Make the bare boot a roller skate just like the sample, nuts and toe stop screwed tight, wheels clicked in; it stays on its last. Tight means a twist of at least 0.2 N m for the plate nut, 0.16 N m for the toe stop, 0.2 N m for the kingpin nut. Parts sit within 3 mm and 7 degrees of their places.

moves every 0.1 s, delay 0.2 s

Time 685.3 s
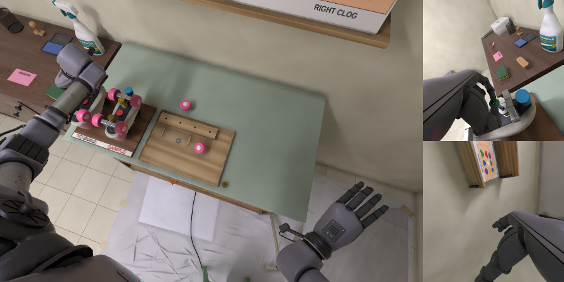C569 R591642260583544535519420557096t515488623i526605624m505606625r484606622l460602603e511646155 L374673377500600500597500476005t517467608i522441609m505455562r488458556l472460551e385619289 E533569

L500506501
L500506500
L500505500
L500505500t500495498
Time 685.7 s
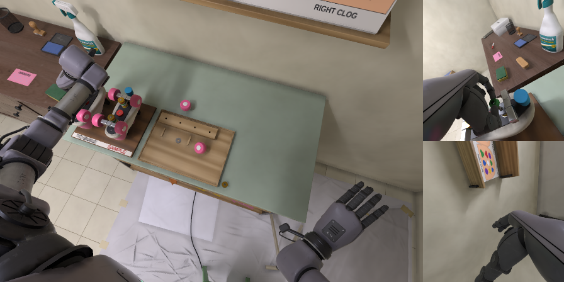C569 R591642260583544535519420557096t515488623i526605624m505606625r484606622l460602603e511646155 L374675377500600500597500476005t517467608i522441609m505455562r488458556l472460551e387621289 E533569

L500506500
L500499499
hold
hold
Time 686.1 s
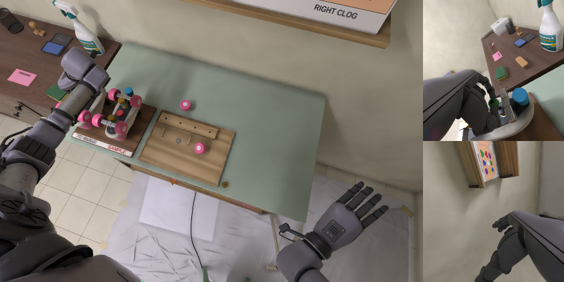C569 R591642260583544535519420557096t515488623i526605624m505606625r484606622l460602603e511646155 L374676377500600501597501476004t515467607i522441609m505455562r488458556l472460551e387621289 E533569

hold
hold
hold
L500501500
